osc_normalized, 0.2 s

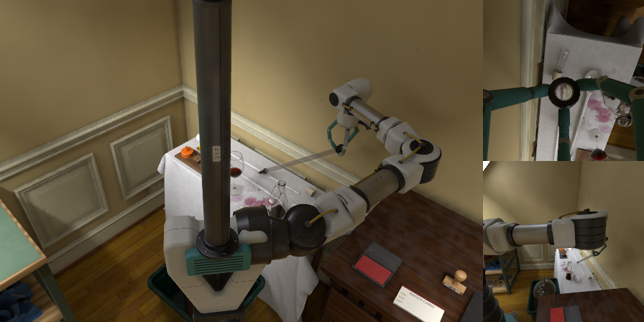R 596 -539 1084, 18 -2 -98, -30 95 -7, 30, tips 0 -23 199, 25 8 199, -12 8 196. Base. Camera -528 22 1992, 76 -12 -64, -14 -99 2

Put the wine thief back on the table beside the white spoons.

[0.118, 0.096, -0.228, 0.124, -0.062, -0.037, 0.83, 0.000, 0.000, 0.000, 0.000, 0.000, 0.000, 0.000, 0.000, 0.000, 0.000, 0.000, 0.000]
